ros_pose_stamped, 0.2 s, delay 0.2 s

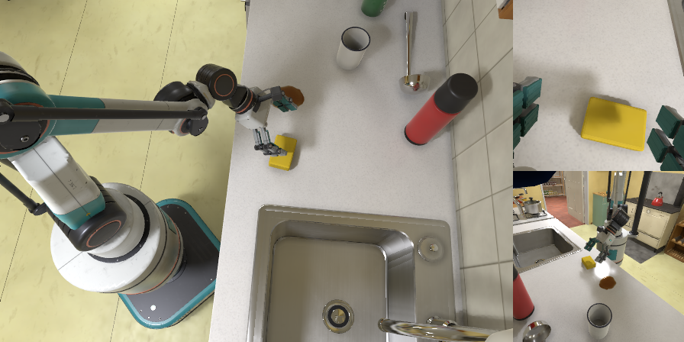R 533 -104 965, 42 -52 -75, -80 -60 -2, 120. Camera 207 -381 1897, 20 25 -95, 77 -64 0
pose: {position: {x: 0.5325, y: -0.1039, z: 0.9653}, orientation: {x: 0.835, y: -0.419, z: 0.324, w: 0.149}}
gripper: {position: 0.1198}

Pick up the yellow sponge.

pose: {position: {x: 0.5143, y: -0.1299, z: 0.9535}, orientation: {x: 0.839, y: -0.435, z: 0.289, w: 0.151}}
